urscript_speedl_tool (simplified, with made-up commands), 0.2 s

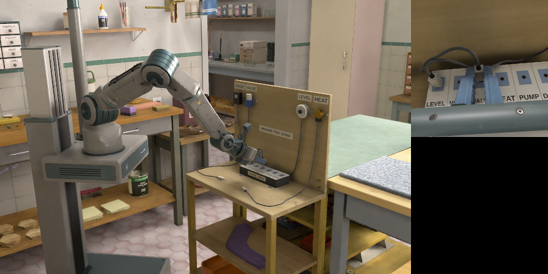R 201 547 1566, 68 54 50, 60 0 -80, 11. Base. Camera 615, -1 27 96, 100 2 0

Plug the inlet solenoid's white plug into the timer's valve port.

speedl(in_tool([-0.015, 0.001, 0.016, 0.01, 0.04, 0.01]), a=5)
rq_move(255)
set_base([0.000, 0.000, 0.00])
